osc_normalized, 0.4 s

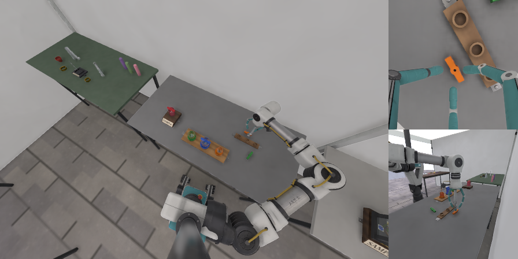R 652 -251 50, 0 0 -100, -29 96 0, 41, tips 0 -27 199, 23 13 200, -23 13 199. Base. Camera 138 12 943, 40 14 -91, 33 -95 -1

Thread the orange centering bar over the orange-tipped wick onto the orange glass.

[0.002, -0.002, -0.091, -0.002, 0.006, 0.000, 0.53, 0.000, 0.000, 0.000, 0.000, 0.000, 0.000, 0.000, 0.000, 0.000, 0.000, 0.000, 0.000]
